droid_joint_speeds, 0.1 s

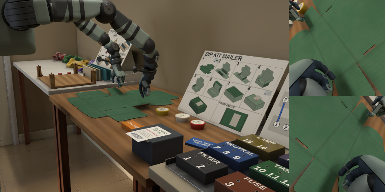R joints 98 2 -10 54 -37 -35 -59, 581 -191 848, -5 -30 -95, 17 94 -30, 24, tips 14 16 89, 13 68 91, 5 37 62, -8 34 56. L joints 99 3 18 57 0 -40 -81, 580 119 848, -7 31 -95, -15 93 32, 25, tips 14 -15 89, 13 -68 92, 5 -36 63, -9 -34 56. Torso joints 788. Base. Camera -124 -1331 1198, 51 83 -25, 85 -52 0

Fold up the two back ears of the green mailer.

[-0.70, 0.81, 0.73, -0.83, -0.62, -0.29, -0.21, 0.66, -0.005, -0.022, 0.015, 0.000, 0.000, 0.000, 0.000, 0.000, 0.000, 0.000, 0.000, 0.000, -0.47, 0.64, 0.35, -0.24, -0.74, -0.10, -0.28, 0.67, 0.002, 0.024, 0.014, 0.000, 0.000, 0.000, 0.000, 0.000, 0.000, 0.000, 0.000, 0.000, 0.003, 0.000, 0.000, 0.00]
